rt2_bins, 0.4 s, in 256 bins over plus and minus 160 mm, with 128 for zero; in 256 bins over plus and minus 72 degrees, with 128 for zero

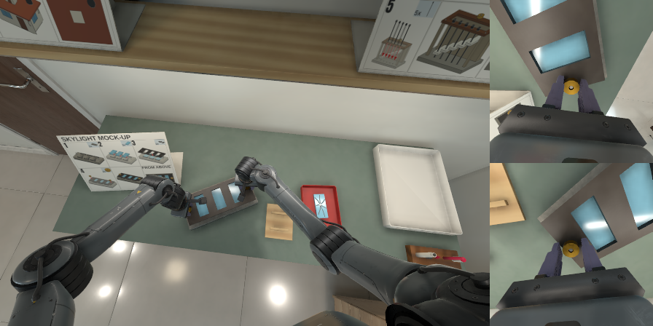R 468 -128 80, 0 0 -100, 42 91 0, 39. L 462 142 81, 0 0 -100, -88 48 0, 30. Base. Camera 215 -21 976, 37 -14 -92, -36 -93 0

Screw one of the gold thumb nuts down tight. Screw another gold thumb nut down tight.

0 128 128 128 128 128 178 150 128 128 128 128 129 178 150 128 128 128
